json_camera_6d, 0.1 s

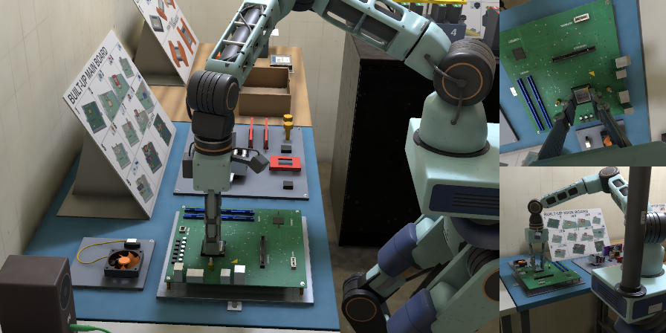R -67 128 1175, -3 88 48, -3 48 -88, 30. Base. Camera 727, 3 -88 -48
{"arm": {"position": [-0.067, 0.128, 1.175], "rotation": [0.999, 0.037, -0.012, -0.028, 0.475, -0.879], "gripper": 0.030}, "base": [0.000, 0.000, 0.000]}

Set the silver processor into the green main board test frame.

{"arm": {"position": [-0.067, 0.128, 1.175], "rotation": [0.999, 0.036, -0.012, -0.028, 0.476, -0.879], "gripper": 0.045}, "base": [0.000, 0.000, 0.000]}
